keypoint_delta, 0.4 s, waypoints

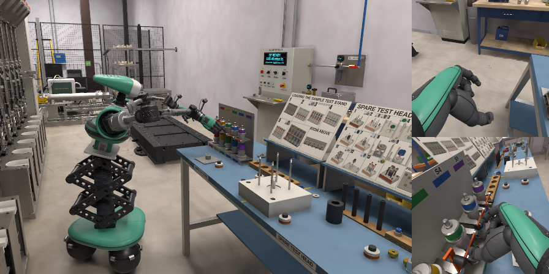R 100 443 1907, 71 63 31, 40 0 -91, 37, tips 15 11 125, 15 82 126, 7 43 74, -10 40 66, -21 39 59. L -115 465 2302, 49 82 -31, -54 0 -84, 41, tips 15 -8 124, 15 -85 126, 6 -43 74, -10 -40 66, -21 -39 59. Base. Camera 1407, 0 25 97, 100 0 0

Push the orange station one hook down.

R481483543496502505501501498t500499500i500500500m500501500r500500499l500501500 L499499500503500504499500496t501499500i500499500m500500500r500500500l500500500 B500501500
